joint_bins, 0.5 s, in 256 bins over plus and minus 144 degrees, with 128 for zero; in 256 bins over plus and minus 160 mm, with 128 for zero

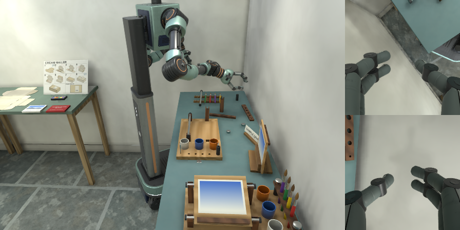R joints -43 46 131 -28 -51 66, 409 -412 239, 81 -33 -48, 52 3 85, 26, tips 0 -22 146, 12 21 147, -12 21 147. L joints -17 0 135 9 -107 24, 340 204 193, 18 -14 -97, -93 -35 -13, 37, tips 0 28 145, 12 -26 147, -12 -26 147. Torso joints 865. Base. Camera -481 -1449 767, 33 81 -48, 91 -40 -6

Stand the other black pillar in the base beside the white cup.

147 116 120 153 114 104 52 128 128 128 128 128 128 128 128 128 128 128 128 128 128 128 74 128 128 128 128 128 128 128 128 128 128 128 128 128
